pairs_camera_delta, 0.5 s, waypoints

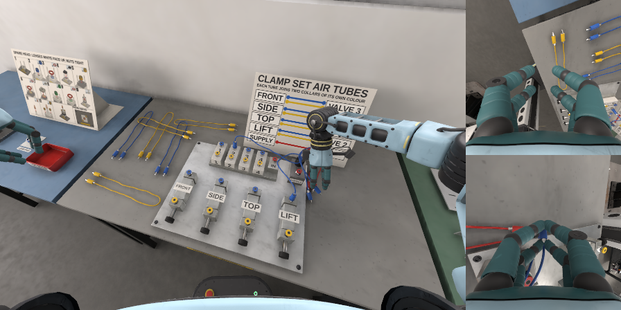R 289 98 610, 12 92 38, -32 40 -86, 0, tips 19 -3 132, 19 7 132, -19 6 132, -19 -5 132. L -552 -8 483, 12 67 73, 55 -66 51, 25, tips 19 20 131, 19 -20 131, -19 -20 131, -19 20 131. Base. Head -1 52. Camera 611, 0 -62 -79

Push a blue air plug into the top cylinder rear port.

R: position x=+0 y=+0 z=+0 thumb thumb_x=+0 thumb_y=+14 thumb_z=-7 index index_x=+0 index_y=-22 index_z=-12 middle middle_x=+0 middle_y=-22 middle_z=-12 ring ring_x=+0 ring_y=+22 ring_z=-12 | L: position x=+0 y=+0 z=+0 thumb thumb_x=+0 thumb_y=+0 thumb_z=+0 index index_x=+0 index_y=+0 index_z=+1 middle middle_x=+0 middle_y=+0 middle_z=+1 ring ring_x=+0 ring_y=+0 ring_z=+1 | base forward=+0 left=+0 turn_left=+0.0
